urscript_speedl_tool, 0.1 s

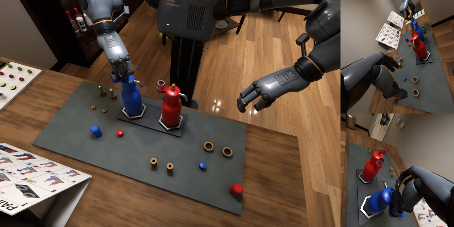R -144 430 458, 1 100 -2, 47 -3 -88, 1, tips 16 33 107, 25 57 109, 6 45 65, -13 42 58. L 269 396 307, 0 100 0, 97 0 24, 69, tips 17 -4 124, 27 -89 125, 6 -89 125, -13 -41 66. Base. Camera 704, 3 83 55, 100 -4 0

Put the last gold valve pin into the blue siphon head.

speedl(in_tool([-0.001, 0.002, 0.009, 0.00, 0.00, 0.00]), a=5) # right
rq_move(255) # right
set_thumb([0.000, 0.000, 0.000]) # right
set_index([0.000, 0.000, 0.000]) # right
set_middle([0.000, 0.000, 0.000]) # right
set_ring([0.000, 0.000, 0.000]) # right
speedl(in_tool([0.000, 0.000, 0.000, 0.00, 0.00, 0.00]), a=5) # left
rq_move(73) # left
set_thumb([0.000, 0.000, 0.000]) # left
set_index([0.000, 0.000, 0.000]) # left
set_middle([0.000, 0.000, 0.000]) # left
set_ring([0.000, 0.000, 0.000]) # left
set_base([0.000, 0.000, 0.00])
